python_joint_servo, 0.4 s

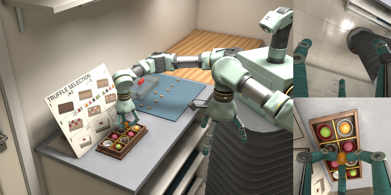R joints 76 45 -73 85 -141 120 92, 546 -304 928, -3 0 -100, 6 100 -1, 22, tips 0 -20 132, 16 9 132, -16 9 132. L joints 114 43 -85 113 -111 128 -62, 409 193 1158, 0 0 -100, 0 -100 0, 142, tips 0 82 147, 71 -41 147, -71 -41 147. Torso joints 380. Base. Camera 946 860 1786, -34 -79 -50, -92 40 0
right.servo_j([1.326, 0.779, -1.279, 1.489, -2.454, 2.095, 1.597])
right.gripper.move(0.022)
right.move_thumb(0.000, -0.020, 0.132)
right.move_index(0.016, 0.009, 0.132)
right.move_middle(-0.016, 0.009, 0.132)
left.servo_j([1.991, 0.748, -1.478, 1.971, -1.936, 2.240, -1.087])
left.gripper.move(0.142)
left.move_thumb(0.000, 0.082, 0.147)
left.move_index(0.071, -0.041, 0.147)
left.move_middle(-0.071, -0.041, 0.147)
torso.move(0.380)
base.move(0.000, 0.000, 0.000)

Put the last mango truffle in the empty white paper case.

right.servo_j([1.385, 0.473, -1.299, 0.934, -2.465, 1.984, 1.467])
right.gripper.move(0.007)
right.move_thumb(0.000, -0.016, 0.130)
right.move_index(0.010, 0.006, 0.128)
right.move_middle(-0.011, 0.007, 0.129)
left.servo_j([1.991, 0.749, -1.477, 1.972, -1.935, 2.241, -1.086])
